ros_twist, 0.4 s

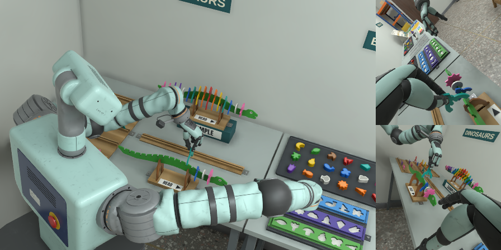R 500 -236 172, -32 32 -89, 41 89 17, 81, tips 13 -10 103, 18 89 104, 3 90 105. L 495 53 184, 0 1 -100, -47 88 1, 0, tips 13 -32 105, 14 -44 106, 6 -37 57. Base. Camera -416 -812 1354, 54 53 -65, 74 -67 7

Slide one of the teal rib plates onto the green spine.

right_twist: {linear: {x: 0.000, y: 0.000, z: 0.000}, angular: {x: 0.00, y: 0.00, z: 0.00}}
right_gripper: {position: 0.081}
right_thumb: {thumb_x: 0.000, thumb_y: 0.000, thumb_z: 0.000}
right_index: {index_x: 0.000, index_y: 0.000, index_z: 0.000}
right_middle: {middle_x: 0.000, middle_y: 0.000, middle_z: 0.000}
left_twist: {linear: {x: -0.006, y: -0.033, z: -0.061}, angular: {x: 0.00, y: 0.01, z: -0.10}}
left_gripper: {position: 0.000}
left_thumb: {thumb_x: 0.000, thumb_y: 0.000, thumb_z: 0.000}
left_index: {index_x: 0.000, index_y: 0.000, index_z: 0.000}
left_middle: {middle_x: 0.000, middle_y: 0.000, middle_z: 0.000}
cmd_vel: {linear: {x: 0.000, y: 0.000}, angular: {z: 0.000}}
